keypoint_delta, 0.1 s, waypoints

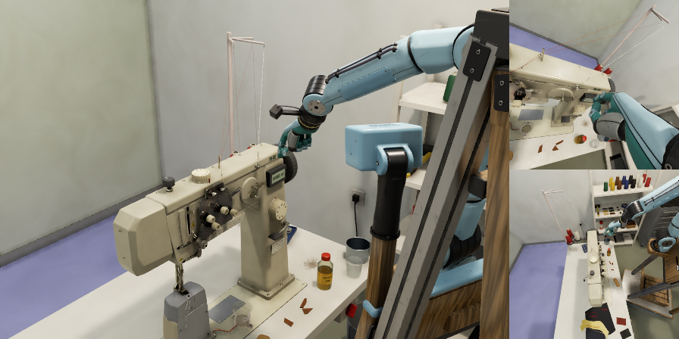R 103 556 1267, 0 100 -5, -31 5 95, 0, tips 33 78 94, 29 110 121, 5 40 64, -10 37 59, -22 37 55. Camera 1054, 0 41 91, 100 0 0

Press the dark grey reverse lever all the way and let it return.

R504620498502501503501501502t500500500i500500500m500500501r500500500l500500500
